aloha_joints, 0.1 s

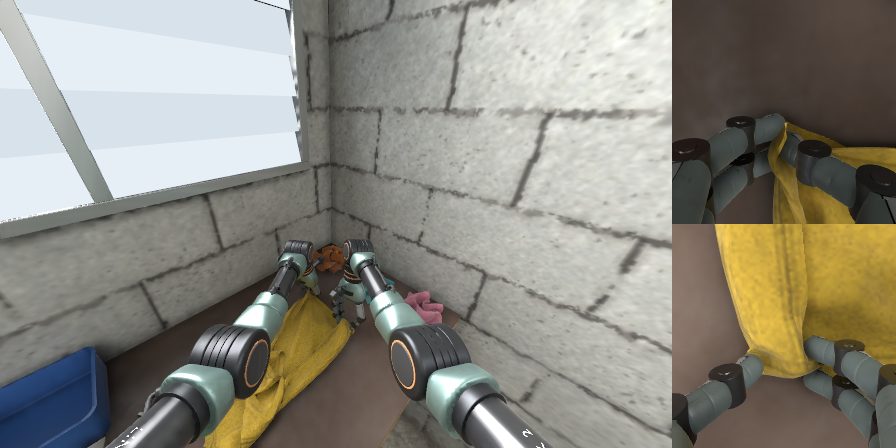R joints 63 -17 30 2 -105 -29, 614 -33 30, -22 12 -97, 70 71 -7, 26, tips 0 -22 145, 12 21 147, -12 21 147. L joints 62 -13 31 -5 -75 56, 748 90 25, 31 -7 -95, -68 -71 -17, 0, tips 0 4 142, 12 -7 145, -12 -7 144. Torso joints 671. Base. Head 0 28. Camera 147 0 621, 88 0 -47, 0 -100 0
[1.078, -0.219, 0.546, -0.094, -1.302, 0.971, 0.00, 0.000, 0.004, 0.142, 0.012, -0.007, 0.145, -0.012, -0.007, 0.144, 1.094, -0.296, 0.532, 0.042, -1.825, -0.504, 0.21, 0.000, -0.022, 0.145, 0.012, 0.021, 0.147, -0.012, 0.021, 0.147, 0.671, 0.000, 0.000, 0.000, 0.001, 0.487]

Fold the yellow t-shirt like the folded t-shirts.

[1.078, -0.219, 0.546, -0.095, -1.302, 0.971, 0.00, 0.000, -0.017, 0.128, 0.012, 0.013, 0.134, -0.012, 0.011, 0.135, 1.079, -0.296, 0.560, 0.044, -1.829, -0.507, 0.21, 0.000, -0.023, 0.146, 0.012, 0.021, 0.147, -0.012, 0.021, 0.147, 0.671, 0.000, 0.000, 0.000, 0.001, 0.490]
